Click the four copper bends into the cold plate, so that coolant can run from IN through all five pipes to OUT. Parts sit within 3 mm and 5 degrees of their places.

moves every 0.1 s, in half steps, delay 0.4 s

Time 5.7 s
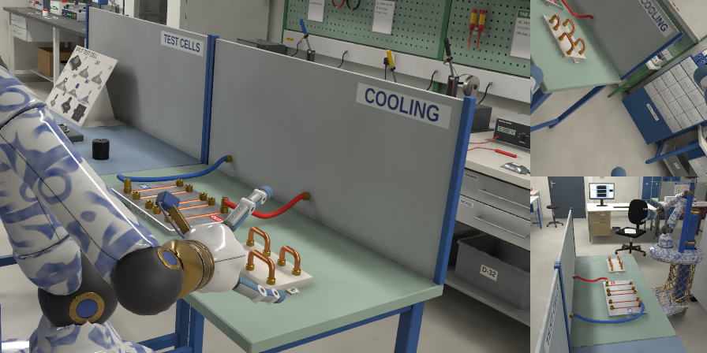C518 R501600471539520590590471467142t500418647i571541647m429541647e417546451

hold
R500500503t500506500i495497500m505497500
R500500507t500512500i490494500m510494500
Rt500511500i490494500m510494500
Rt500509499i491495499m509495499
R500500500t500506500i491495500m509495500
Rt500505500i490495500m510495500
Rt500506500i490494500m510494500
Rt500507500i490494500m510494500
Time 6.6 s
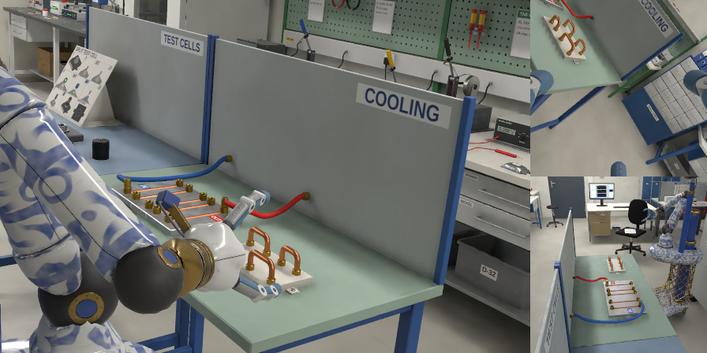C518 R501600472539520590590471467123t500430647i560535647m440535647e416546451

Rt500508500i490494500m510494500
Rt500508500i490494500m510494500
Rt500508500i490494500m510494500 B500501500
Rt500508500i490494500m510494500 B499504500
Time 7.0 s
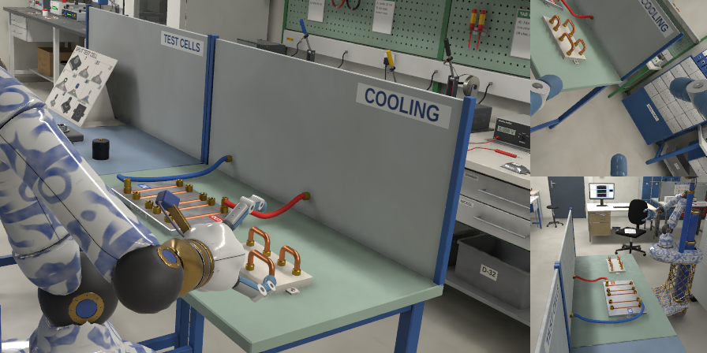C518 R501600472539520590590471467100t500438647i549528647m451528647e416546451

Rt500508500i489494500m511494500 B498509500
Rt500511500i489494500m511494500 B498513500
Rt500512500i489494500m511494500 B497517500
Rt500512500i495497500m505497500 B496521500
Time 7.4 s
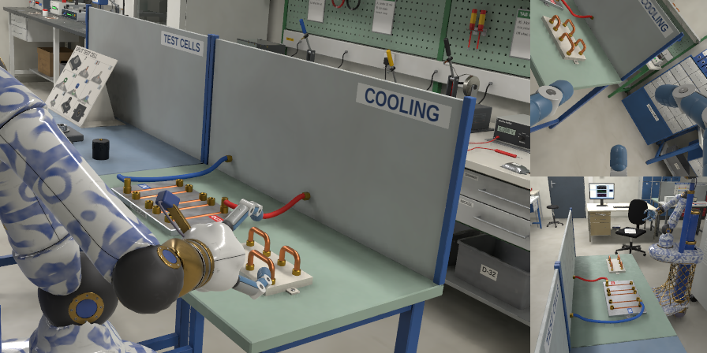C518 R500600472539520590590471467076t500448647i537521647m463521647e416546451

Rt500512500i496497500m504497500 B495525500
Rt500512500 B495528500
Rt500506498i489494496m511494496 B495531500
Rt500500499i499500500m501500500 B494535500
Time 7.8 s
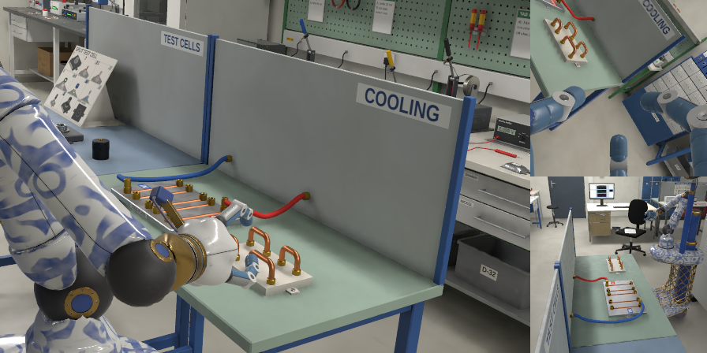C518 R497600477539520590590471467048t500461647i524514647m476514647e412546457

Rt500502500 B493539500
B492541500
B492544500
B492546500
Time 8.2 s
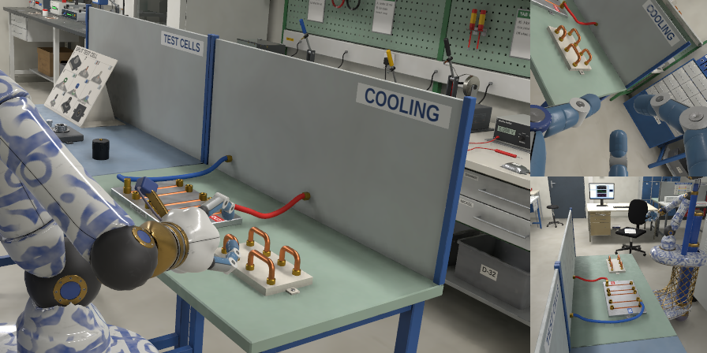C518 R490600487539520590590471467029t500473646i518510645m482510645e404546468

B492547500
B491549500
B491551500
B491552499
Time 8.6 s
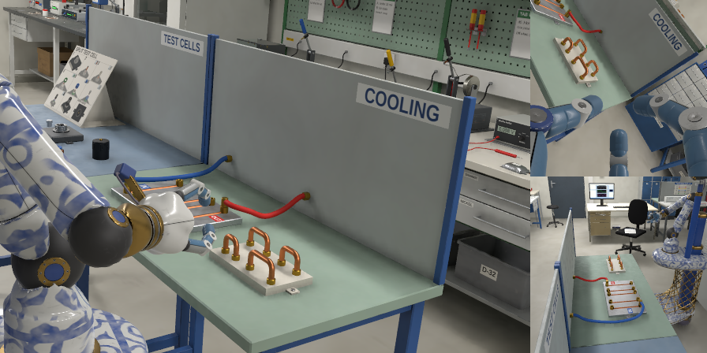C518 R480600502539520590590471467033t500475646i521512647m479512647e394546483

B490552499
B490552500
B491552500
B491551500
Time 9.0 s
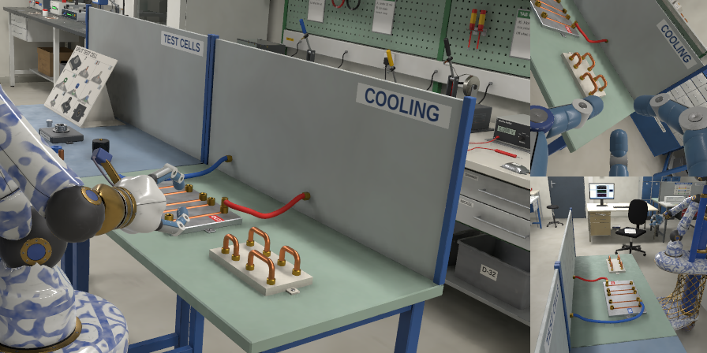C518 R468600519539520590590471467033t500475646i521512647m479512647e382546501

B491551500
B491550500
B491548500
B491546500
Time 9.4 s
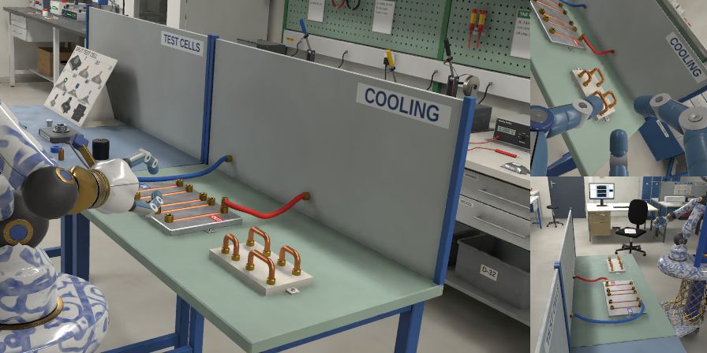C518 R455600537540520590590471467033t500475646i521512647m479512647e369546519

B492544500
B493542500
B493540500
B493536500
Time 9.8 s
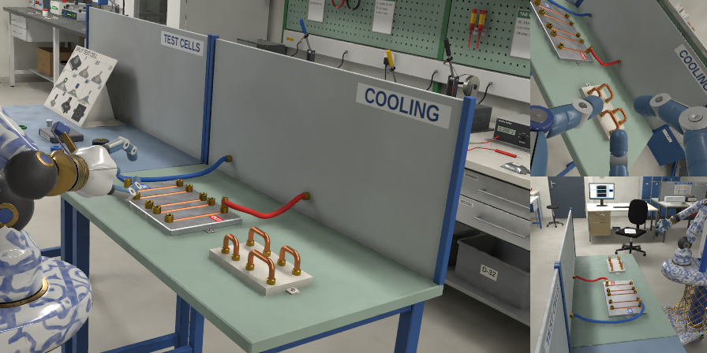C518 R443600555540520590590471467033t500475646i521512647m479512647e357546536

B494533500
B495529500
B495526500
B496522500
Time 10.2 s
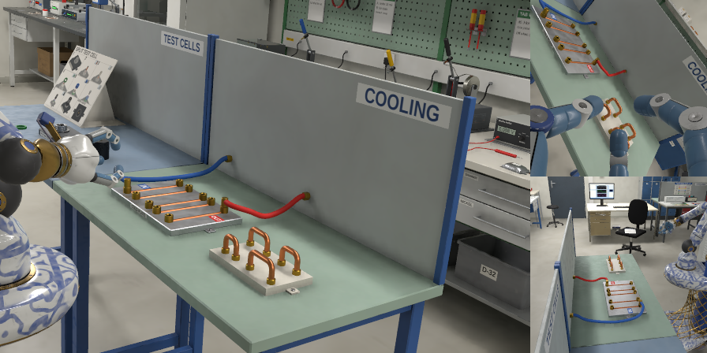C518 R433600569540520590590471467033t500475646i521512647m479512647e347546550

B497518500
B498514500
B498510500
B498506500
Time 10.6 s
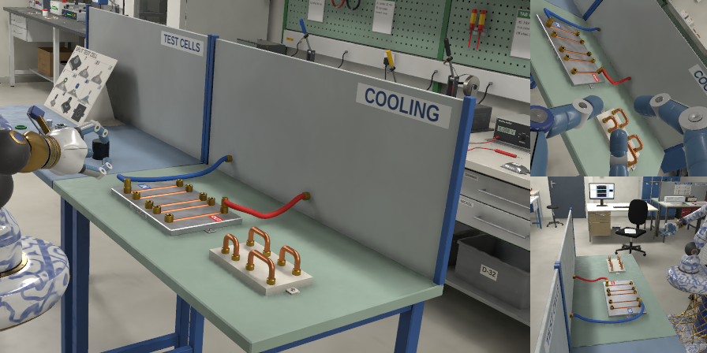C518 R426600579540520590590471467033t500475646i521512647m479512647e341546559

hold
hold
hold
hold
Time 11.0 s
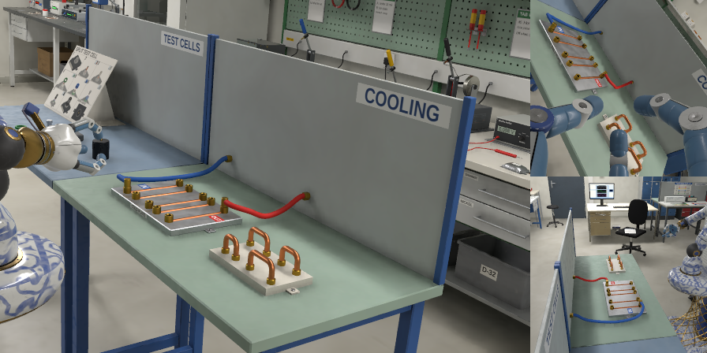C518 R423600584540520590590471467033t500475646i521512647m479512647e338546563

hold
R503500500
R509502501
R517506504499500502500e525490506
R527510507499502504500e542484513
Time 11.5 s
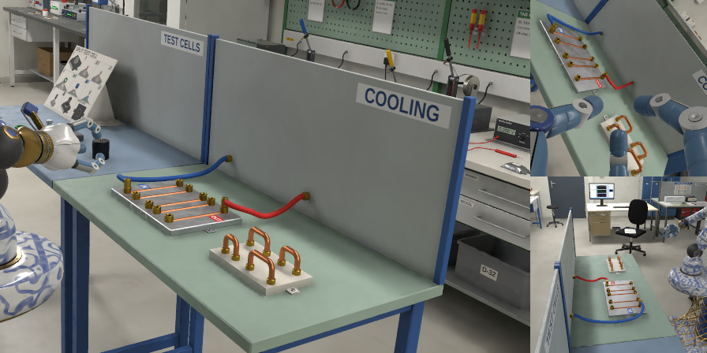C518 R423600584540520590590471467033t500475646i521512647m479512647e338546563

R537514509498502506500e556480518
R545520512494502505500e570478523
R554528514491504506500e583476532
R561534518488504506500e593478542
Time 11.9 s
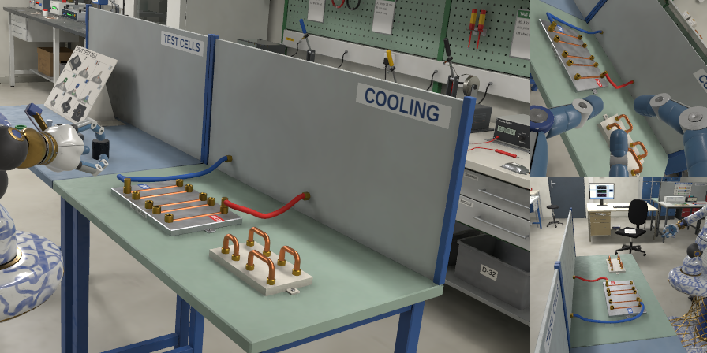C518 R426601584540521589590472467033t500475646i521513647m479512647e343544564

R565540522487504505500e599486553
R570548523480506503500e605494567
R571556524474506501500e606502582
R571558528471504499500e601514593
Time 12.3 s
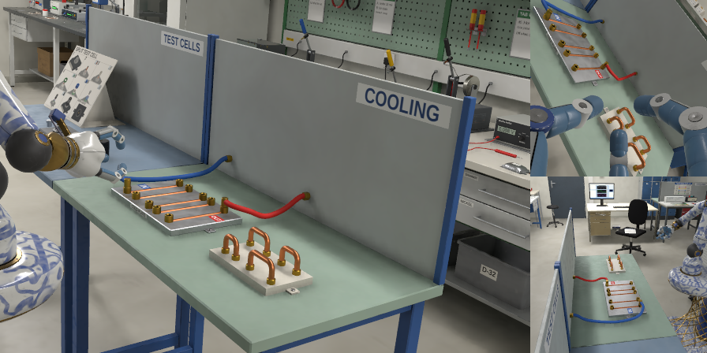C518 R437607587540528587591474467033t500475646i521513647m479513647e361539570

R571562531466500496500e596526607
R568564531463498491500e586540617
R565560533459496485500e569550625
R561556536456494483500e554562631
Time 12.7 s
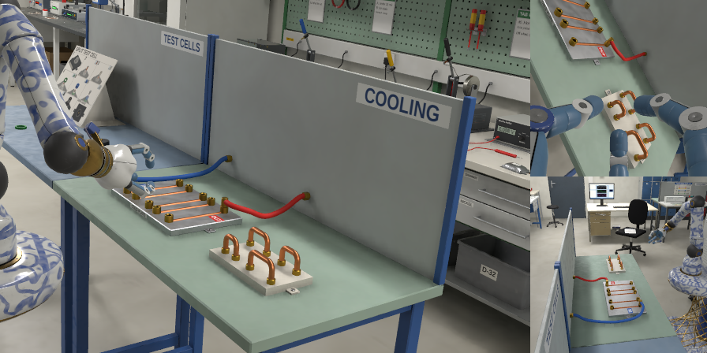C518 R452618592541542581590470469034t500475646i521513647m479513647e383539588

R557550538455490480500e538572633
R553544540455488478500e525582628
R549536542457484474500e510586620
R542530544460482474500e499588609
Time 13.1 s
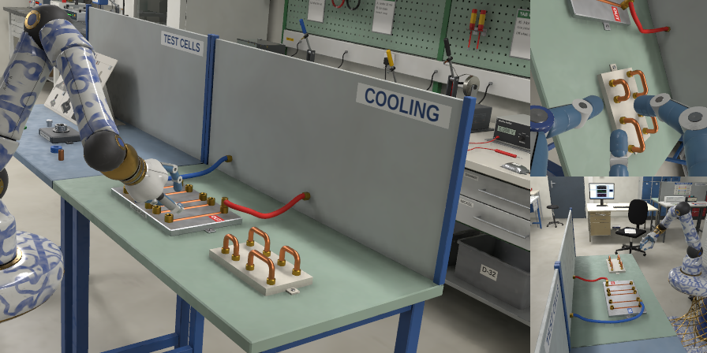C518 R465631599543561567588456483034t500475646i521513647m479513647e399550613

R536524545461480475500e489588595
R531518546466480476500e481582582
R525514545472482478500e479576568
R518510540477484481500e479566554
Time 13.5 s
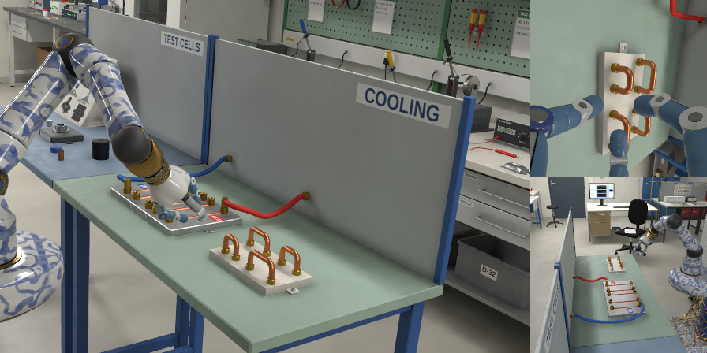C518 R476640607547572551580441510034t500475646i521513647m479513647e403567638

R516506533480486483500e479554539
R510504527485488487500e483540527
R504502518491492491500e491528516
R501500508
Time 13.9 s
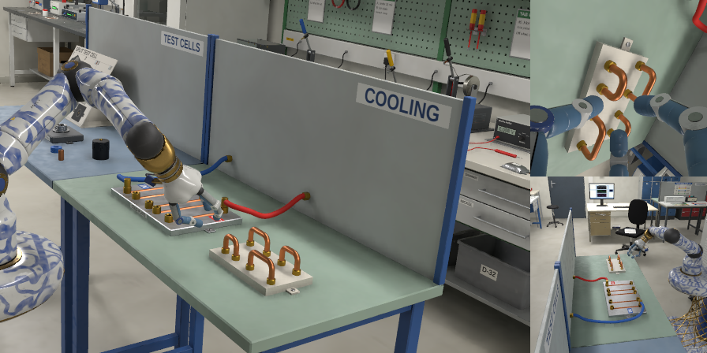C518 R482643616552575541568435534034t500475646i521513647m479513647e399583653

hold
R500500500500500500500
hold
hold
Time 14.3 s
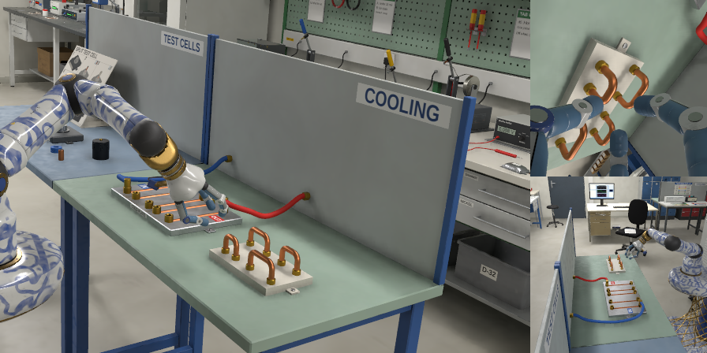C518 R483644619554575539561433543034t500475646i521513647m479513647e396590657

R512512501
R525526503
R535536505
R537538507500502500500
R534536507
R529532508t500502500i497498500m503498500
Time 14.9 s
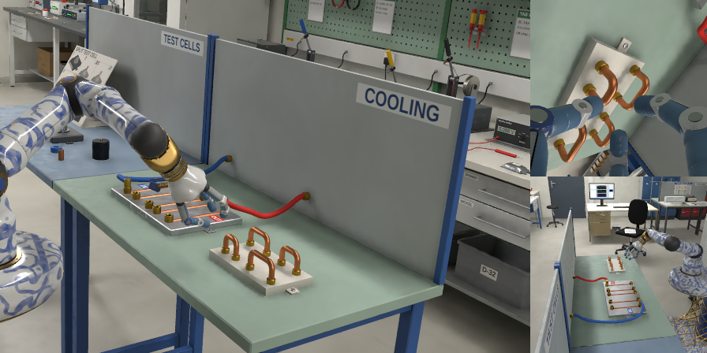C518 R486646620554575539561434543034t500475646i521513647m479513647e398591657

R521528508t500504500i495497500m505497500
R516522509t500504501e509524504
R510514507t500504500i495497499m505497499e504518505
R507506505t500505500i495497500m505497500
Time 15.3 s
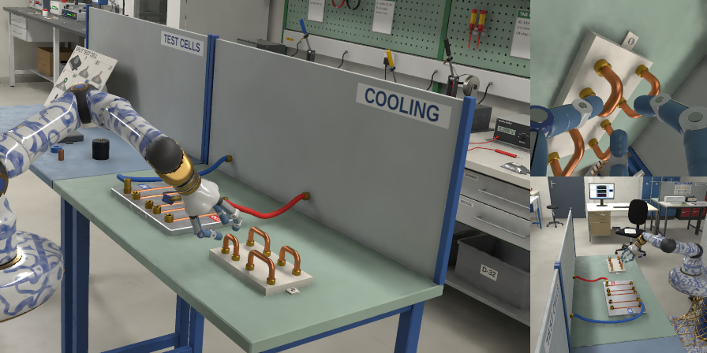C518 R493654621554575538561434543033t500476646i521512647m479512647e403595656

R502502501t500506500i495497500m505497500
Rt500505500i496497500m504497500
Rt500501499i498499499m502499499
Rt500505497i493495496m508495496
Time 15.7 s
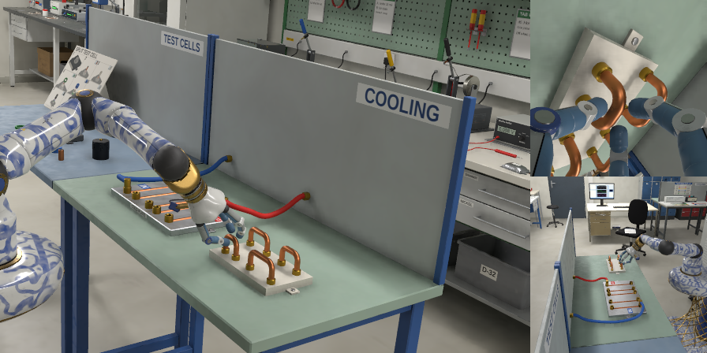C518 R495657623554575538561434543020t500481647i515509647m485509647e405598656

Rt500511495i487492492m513491492
Rt500514493i484490490m515490490
Rt500514493i488491492m510491493
Ri490491493m510491493
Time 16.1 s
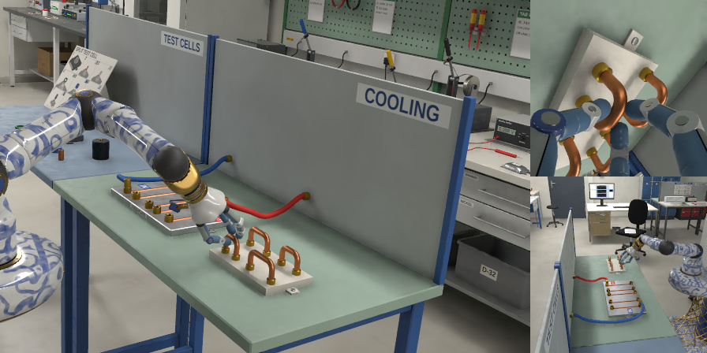C518 R495657623554575538561434543015t500483647i512508647m488508647e405598656

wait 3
R500484500
R500468500
R499456502
R500448507
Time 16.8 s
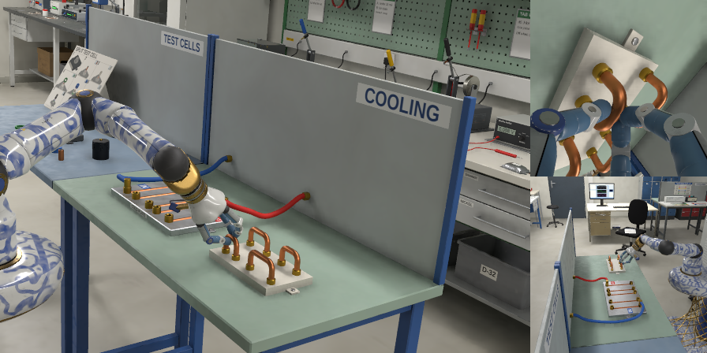C518 R495657623554575538561434543007t500483647i506507644m494506644e405598656

R495438524e472478505
R489432544
R483442569
R479458588500498500500e432496523
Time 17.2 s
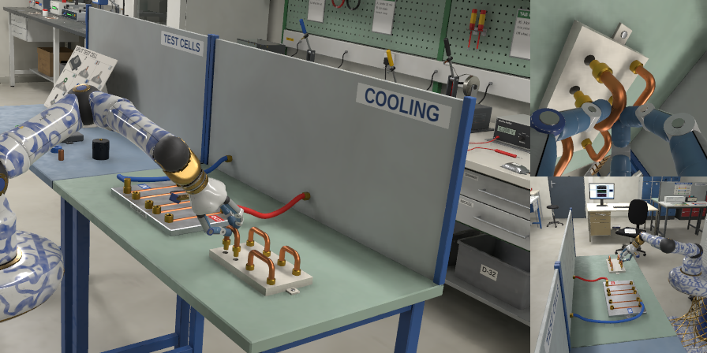C518 R495649624554575538561434543007t500483647i506506644m494506644e402593656

R476476603e429512528
R475490608e430518526
R476496606e435520523
R475498608501498498500e438522518
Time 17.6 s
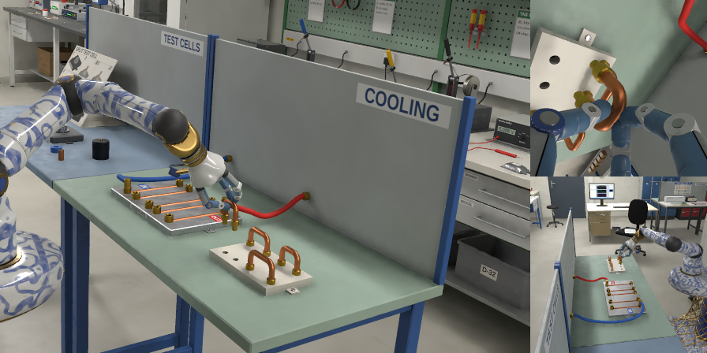C518 R492637637554575538561434543007t500483647i506506644m494506644e391590659

R475500608e444522514
R474500606e450522511
R474500606500498500500e457518509
R475500605e463520508
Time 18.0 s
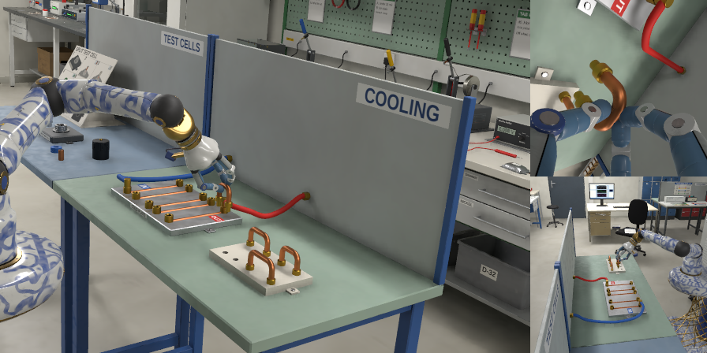C518 R487636659554575538561434544007t500483647i506506644m494506644e377594664

R475500605e468522507
R475502605501498498500e474522506
R476506603e484522506
R475512600e491522506
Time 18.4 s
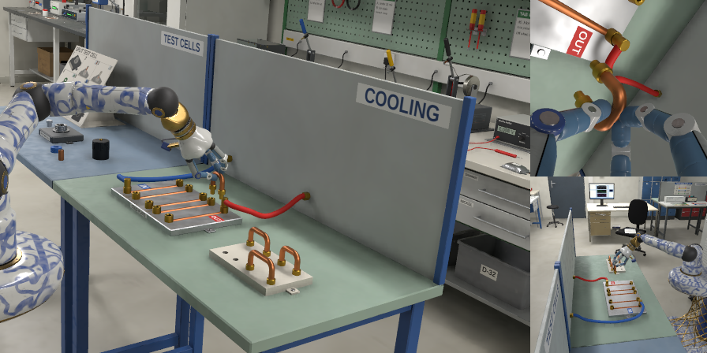C518 R482636682554575538561434545007t500483647i506506644m494506644e368599666

R479520585502498501500e494524505
R483524569e497526505
R490528545
R494528523501498498500
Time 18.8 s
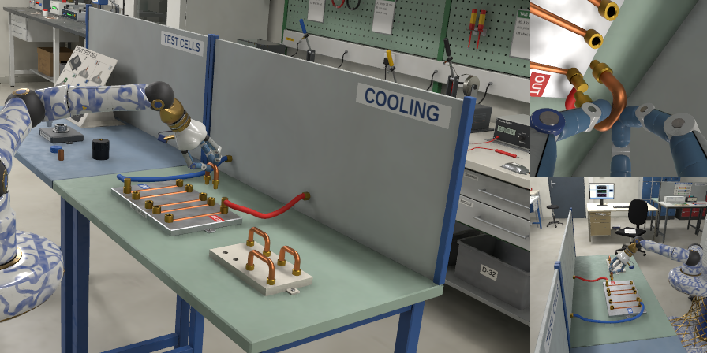C518 R477638704554575538560434545007t500483647i506506644m494506644e364604667

R497516508
hold
R501500498
hold
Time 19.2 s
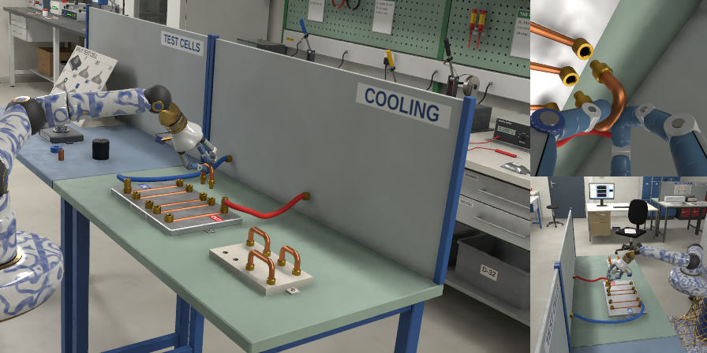C518 R475643714553575539560434545007t500483647i506506644m494506644e364608668

hold
hold
R502508497
R505518496502502501500
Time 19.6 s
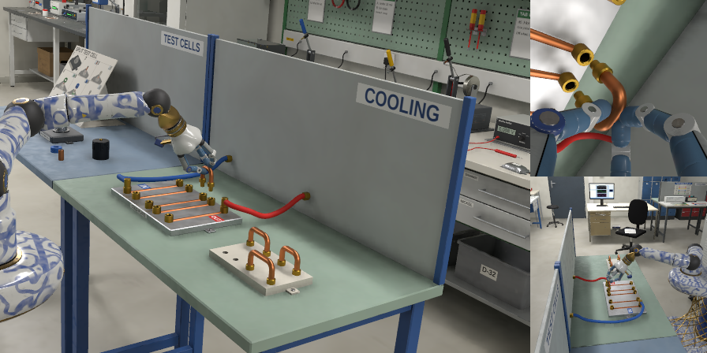C518 R475644714553575540559433545007t500483647i506506644m494506644e363609668

R505524496
R504524498500502503500
R501522498
R500520500
R500512500
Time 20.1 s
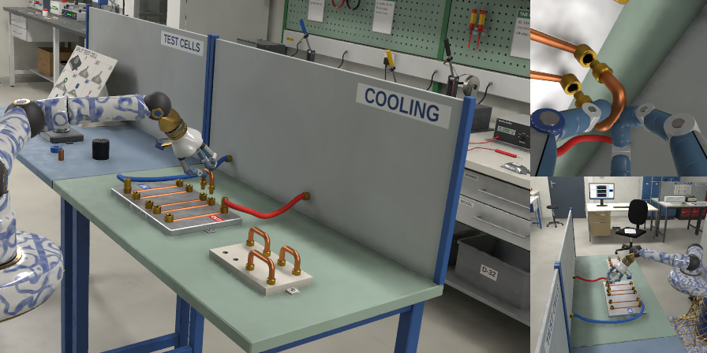C518 R476647714553575540560433544007t500483647i506506644m494506644e364610668

R500508500
hold
hold
R500506500t500517491i487489490m513489490
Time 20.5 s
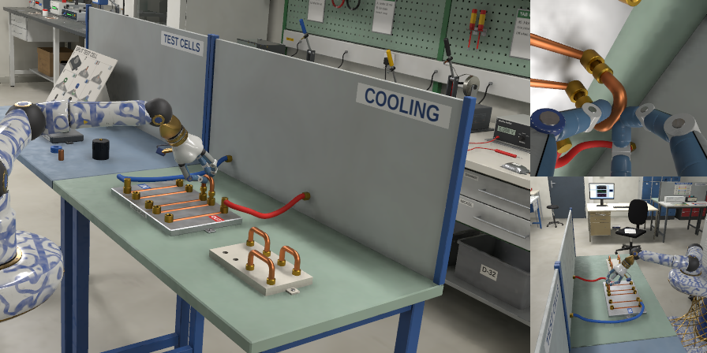C518 R476651714553575539561434544007t500484646i506507644m494507644e364611669

R500512500t500526484i476483479m523483479e499516502
R500520500t500531480i471480472m528480472e499518502
R500524500i471479472m528480472
R502526501
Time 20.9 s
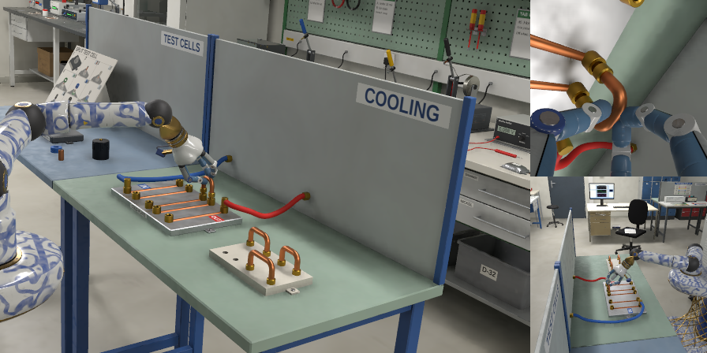C518 R476651714553575539561434544007t500484646i506507644m494507644e364611669

hold
R502508501
R502500501
R502496501
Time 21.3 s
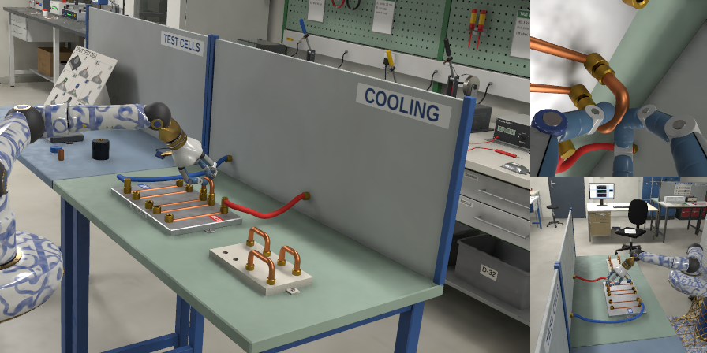C518 R476653713553575540561433544006t500487645i505509643m495508643e363613669

R502494501
hold
Rt500529480
hold
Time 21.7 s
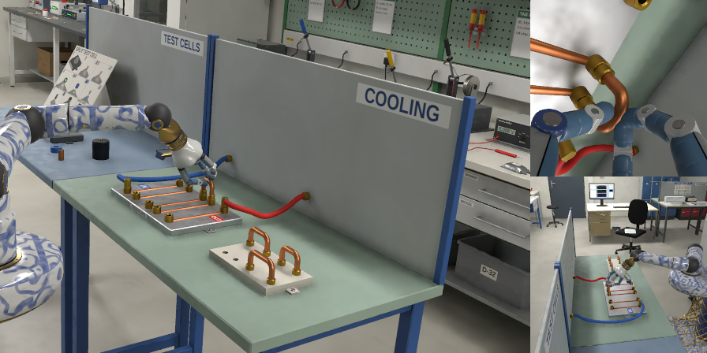C518 R476653713553575539561434544005t500486646i505508643m495507643e364613669

hold
R500498500t500526482i475482476m525482476
R500500500t500513492i490490491m510490491
Rt500496499i509502501m491502501
Rt500491501i516506504m484506504
Rt500490501i516506504m484506504
Ri513505503m486505503
Rt500498501i505502501m495502501
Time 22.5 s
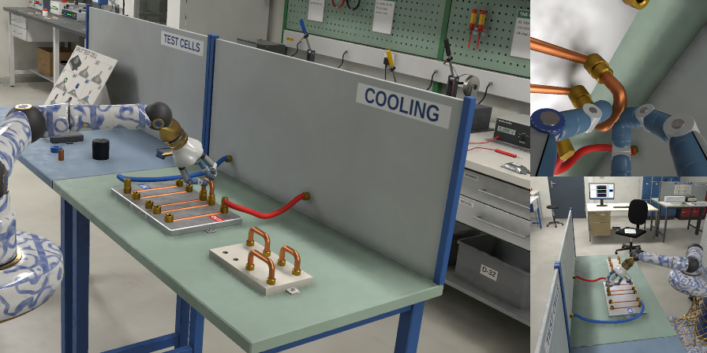C518 R476653714553575539561434544007t500483646i506507643m494507643e364612669

Rt500501500
R498498499m501500500
R490486493
R482472484
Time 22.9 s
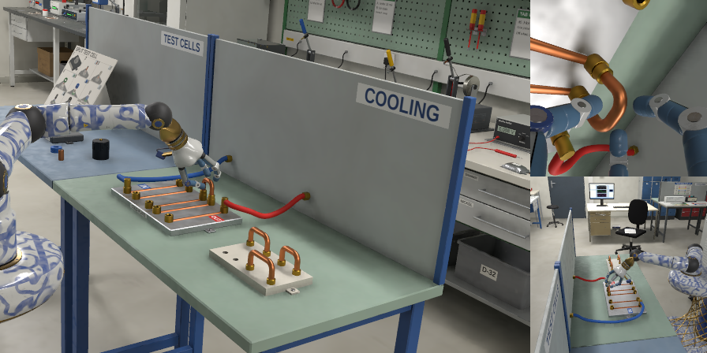C518 R476653714553575539561434544036t500474647i522513647m477513647e364613669

R471456472e469480495
R467448460
R478452438
R495464418
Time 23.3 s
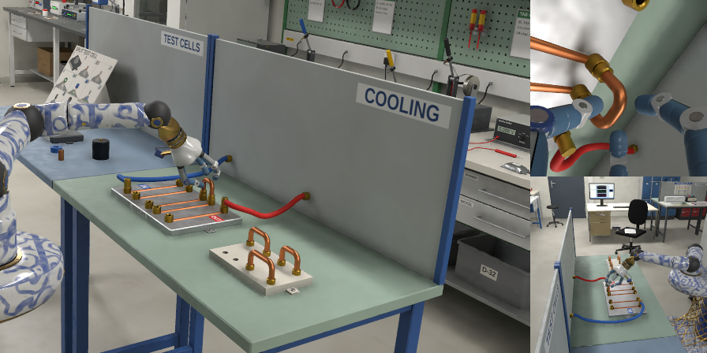C518 R474650712553575539561434544035t500475647i522513647m478513647e362611668

R515480403e503476495
R527494396e523484499
R535500392497502500500e533480499
R535500392e541476497
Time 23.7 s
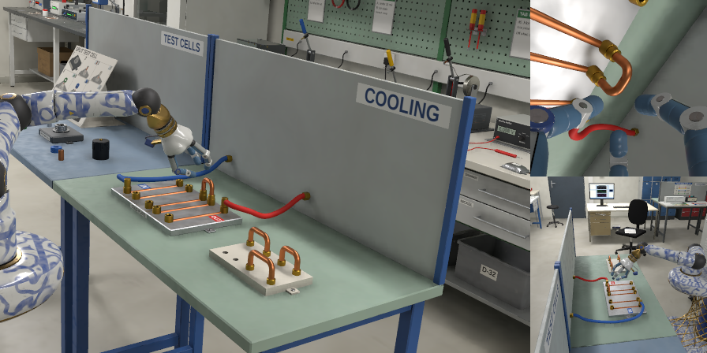C518 R469641700553575540561434544035t500475647i522513647m478513647e355604667

R533502391e548480498
R533500391e555480495
R534500394e562478492
R534500394e567478489
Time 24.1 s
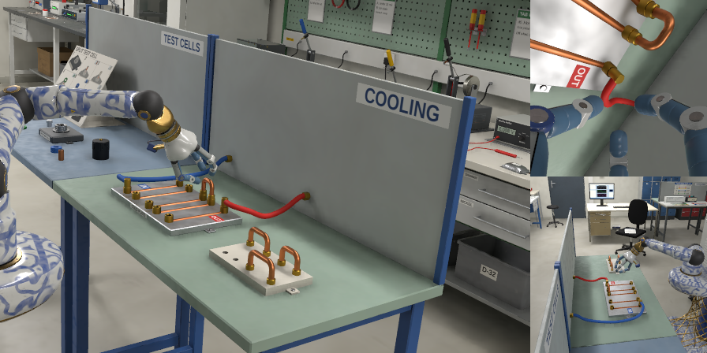C518 R475640678553575539561434544035t500475647i522513647m478513647e361600666

R534502394e575478484
R533502391e577480481
R532500393499502502500e581480476
R532502393e585484470
